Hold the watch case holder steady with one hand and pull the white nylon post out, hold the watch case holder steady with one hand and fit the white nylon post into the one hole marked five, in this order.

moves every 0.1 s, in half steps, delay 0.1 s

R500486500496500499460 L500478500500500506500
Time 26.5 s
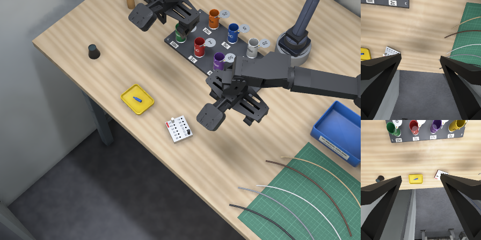C563 R486758442500600501571501429066 L523773390502600500571499429066

R500488500494498500460 L496482499503498505500
R503492497491496502460 L490490497505494505500
R503506488489492503465 L483500495509486504500
R501524480488488505500 L471512492514478502500
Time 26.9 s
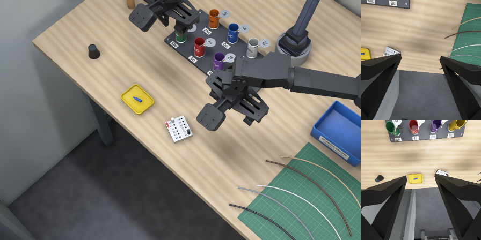C563 R486759442500600500571500430044 L523773390502600501571499430066

R499538471486482507500 L463520490520470501500
R499548465483478508500 L459522489525464500500
R500554461481476509500 L456524488527460501500
R501556459481476509500 L454526488527460501500
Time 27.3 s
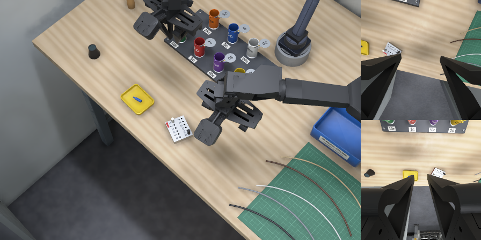C563 R486764438497600494576498435022 L519777389503600509580503440066

R501556459481476509500 L453526490529458499500
R501556459481476509500 L454526494529458499500
R501558459479476511500 L454526494529458499500
R501556457479476511500 L454528494529458501500
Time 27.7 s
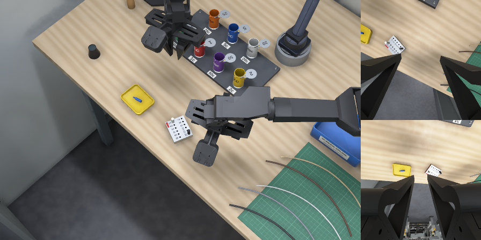C563 R486773432494599484584496446022 L513784388502597523591508460066

R501556457479476511500 L455530492529458499500
R499556456479476509500 L456534493527458499500
R499556456479476509500 L458538493528458495500
R497556458479476509500 L457538497528458497500
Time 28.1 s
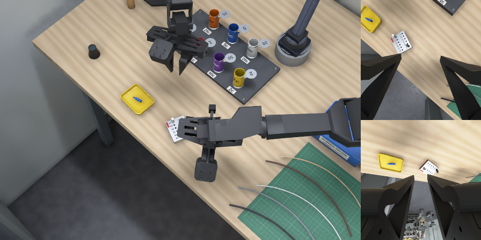C563 R486782426492596473590495457022 L507790387497593537598511483066

R495556457479476511500 L458538501528458497500
R492556459479476511500 L458536503528458497500
R492556459479476511500 L461534508528458497500
R494556459481478509500 L462534511528458497500
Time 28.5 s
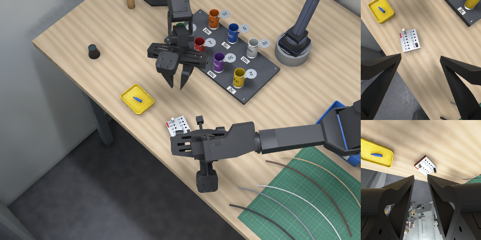C563 R486791419491592461595496470022 L501797387490587548599509506066

R496552462481480509500 L466532512528460497500
R497546466483480508500 L469528515523464498500
R496538470486482507500 L475522516521470499500
R496530474488486507500 L481516518516476500500
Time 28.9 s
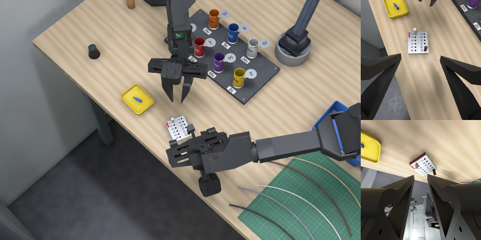C563 R486799414492587452598498481022 L496804389481580557596504527066

R495520480490490506500 L485502517514482502500
R497512487491492504500 L488482513509486504500
R496506493 L491472510
R497502495
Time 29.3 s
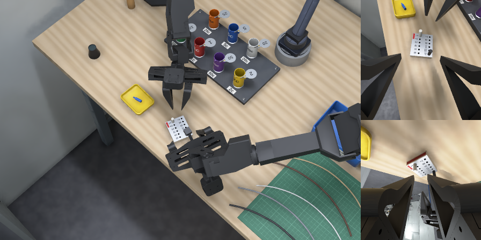C563 R486804411493584447599500488022 L493808391475576560592500539066

L494464507502498507500
hold
hold
R496498499 L494476507500500506500
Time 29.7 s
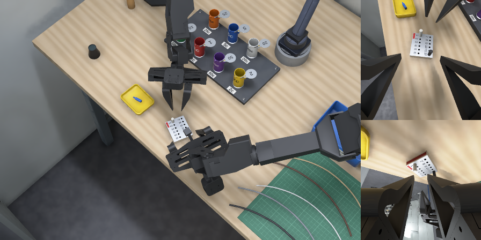C563 R485804410494584446599500489022 L493808391474576560592500540066

R492502498500500500500 L498496508499502504500
R486508492500502500500 L494512513497504503500
R480514480 L488522522495504505500
R480518472 L484530529495506505500
R482518466498504501500 L480524536494506507500
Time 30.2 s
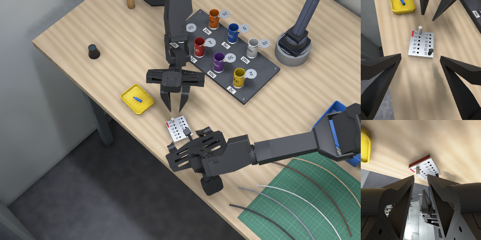C563 R484807410493585447599501488022 L493812393475577559592500539066

R488518466 L480518538
R492516469 L481514534494504507500
R493510471496502499500 L482508528
R494502476 L483500518
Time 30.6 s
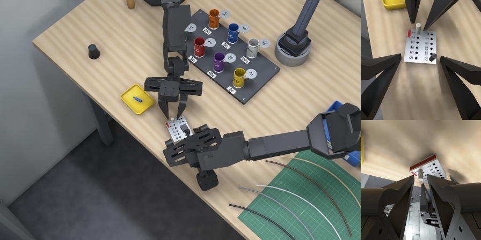C563 R482812407492585448599501487022 L491818398476578558593501536066

R495496480496502499500 L484492512498502506500
hold
hold
hold
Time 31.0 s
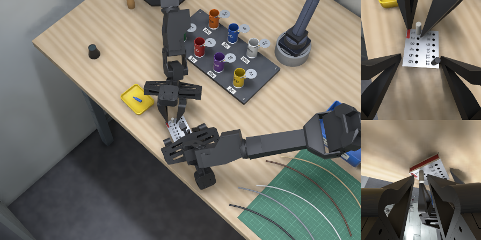C563 R481813405492585449599501486022 L490820399476579557594502535066

R499486489496500501478 L492480506501500504479
hold
L494484507
R500488492496500499500 L497490505501500502500
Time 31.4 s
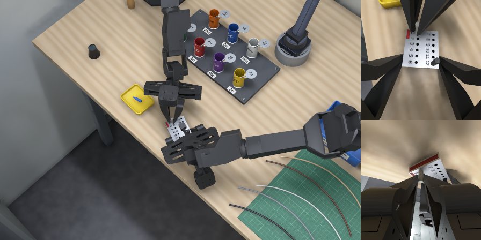C563 R482813405492585448599501486008 L490820399476579557594503535055

L498500506500500500500
L503516505499500498500
L507532504498502493500
L510536503
hold
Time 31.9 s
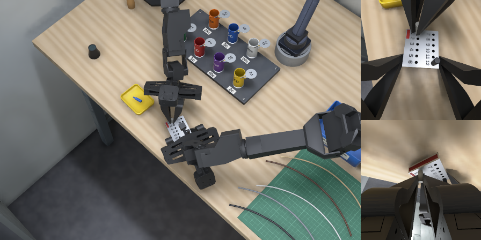C563 R481813405492585449599501486007 L490820399476579557594503535055

hold
R502458486490500499500
R503432480485500500500
R504422478484500500500
R504418478
R503414480
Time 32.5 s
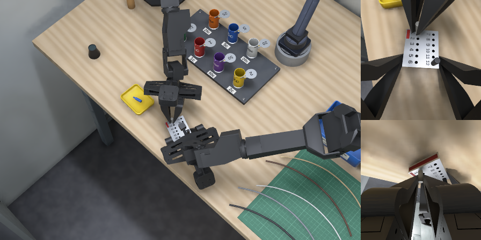C563 R481813405491585449599501486007 L490820399477579557594503535055

R503416482
R503420482
R502432486488500499500
R501440490492500500500
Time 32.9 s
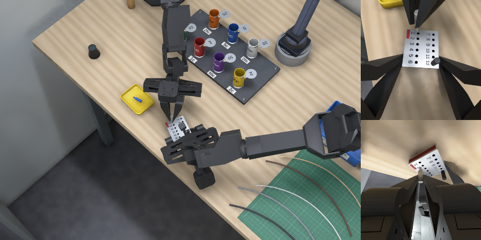C563 R482809405491584447599501486007 L490820399477579557594503535055

R500440492
hold
hold
hold
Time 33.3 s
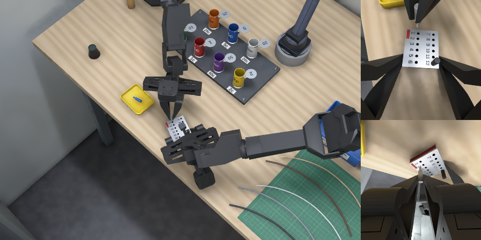C563 R481808405491585448599501485007 L490820399477579557594503535055

hold
R504466485494500500500
R507482481496500499500
R514488471498500499500
R518496461
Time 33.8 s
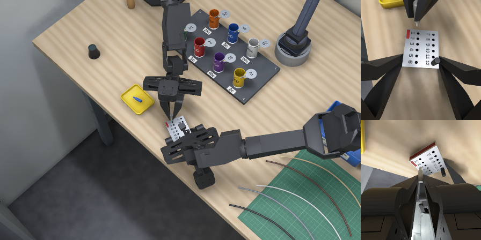C563 R482807404491585448599501485007 L490820399477579557594503535055

R520498456
R520498456
R517498459
R516500465
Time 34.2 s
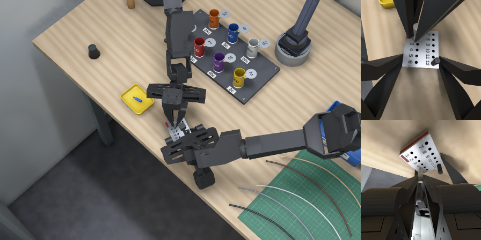C563 R484808399491585449599502485007 L490820399477579557594503535055

R513498473
R509494480
R506490485496498501500
hold
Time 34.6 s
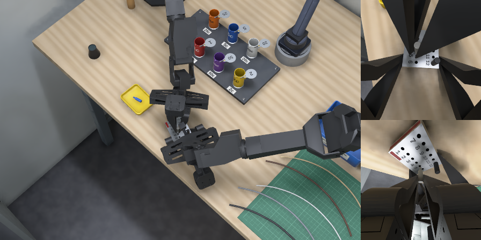C563 R486810396491586449599501485007 L490820399477579557594503535055

R503486488
hold
R503486488
R498488491496500501500
R496492493
R495496495
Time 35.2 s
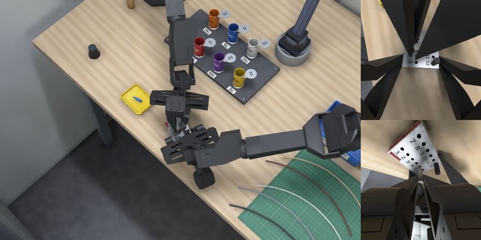C563 R486811396491586449599502486007 L490820399476579557594503535055

R495500495
R495504497
R496506499
R496506499
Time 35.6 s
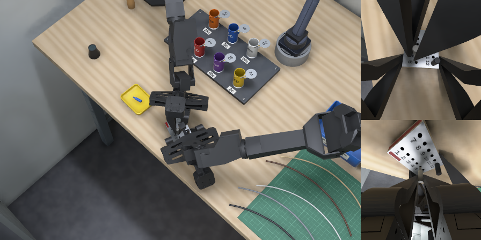C563 R485811396491585448599502486007 L490820399476579557594503535055

R498506501500500500500
R498506501
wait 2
R499506502
R501508502
R502514507504500501500
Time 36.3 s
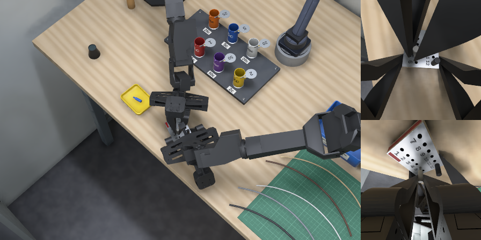C563 R485812396491585448599502486007 L490820399476579557594503535055

R502520509
R502524509506500502500
R501528511
R501530511
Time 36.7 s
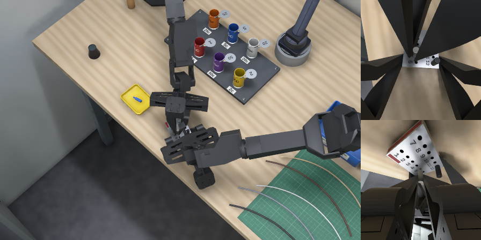C563 R485812396491585448599502485007 L490820399476579557594503535055

R503532513
R502534517508500500500
R501538519510500501500
hold
R502536517
R503514511504500499500
R504490501500500500500
R503472495494500498500
R503456488492500500500 L510534503
R502446484488500499500 L508528502497500495500
R503444482 L505518503499500498500
R504466486492500500500 L499496504499500502500
R506488491496500499500 L492476506500500506500
R506492493 L490472506
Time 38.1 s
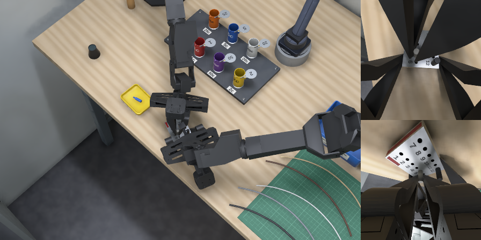C563 R485813396490585448599503485007 L490820399476578557594503535055

R508494494498498499500 L490472506500500508500
hold
hold
R500474492494500498500
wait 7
R502474492494500500515 L493472504500500506511
hold
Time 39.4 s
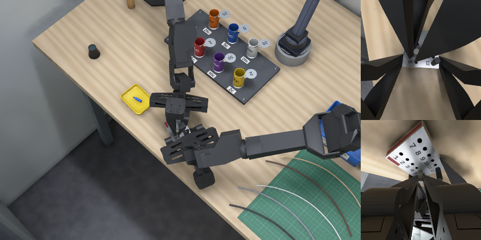C563 R485813396490585448599502486007 L490820399476578557593503535055

hold
hold
hold
R506462491 L493458502502500509500
R509442488490500499500 L490438497
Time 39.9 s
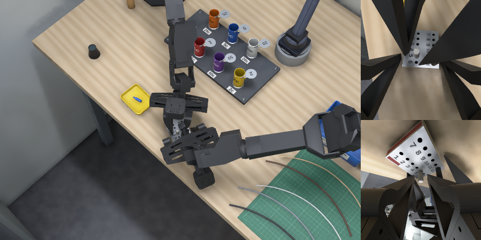C563 R485813396490585448599503485022 L490820399476578557593503536066

R510424492 L492420490501500511500
R509408498 L497402481
R506388508 L500384469
R504378518 L507372458
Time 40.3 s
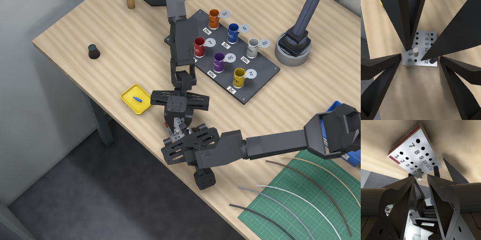C563 R486811397490585449599503485022 L491818398476578558594502535066

R506378533 L512370454
R510382542 L514370448
R512394542 L512378454
R511410536 L510394463
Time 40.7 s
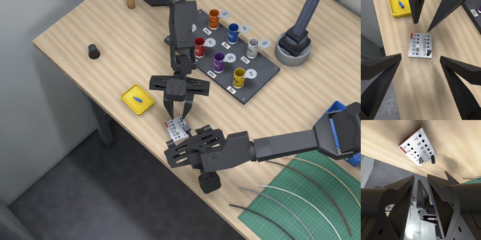C563 R486799402490585448599503485022 L493807392476578558593503536066

R508428525 L505412474
R506442516 L502428486
R504452507
hold
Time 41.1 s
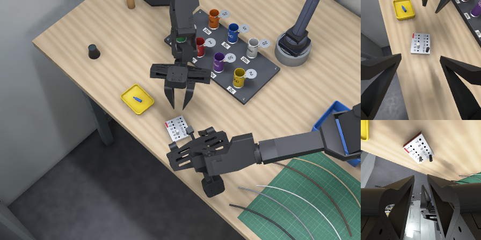C563 R487794406490584447599503485022 L494802388476578558593503536066

hold
hold
hold
hold
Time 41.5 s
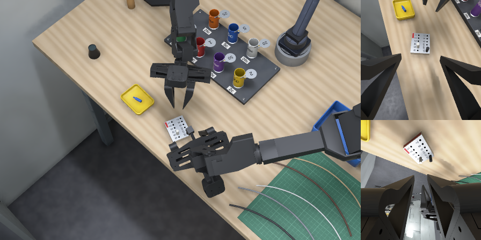C563 R487794406490585448599503485022 L495802388476578558593503536066

hold
hold
hold
hold
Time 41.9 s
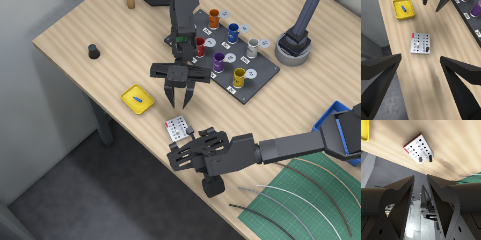C563 R487794406490585448599503485022 L495802388476578558593502536066

done
